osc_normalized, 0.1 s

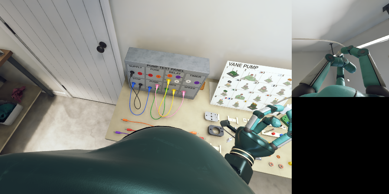R 359 -282 1360, 72 -30 62, -58 23 78, 20, tips 0 29 106, 9 5 147, -13 8 151. Base. Head 18 61. Camera 93 21 1713, 47 15 -87, 32 -95 0

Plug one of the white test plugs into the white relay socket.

[0.041, 0.034, -0.014, -0.021, -0.028, -0.088, 0.93, 0.000, 0.000, 0.000, 0.000, 0.000, 0.000, 0.000, 0.000, 0.000, 0.000, 0.000, 0.000, 0.000, 0.000]
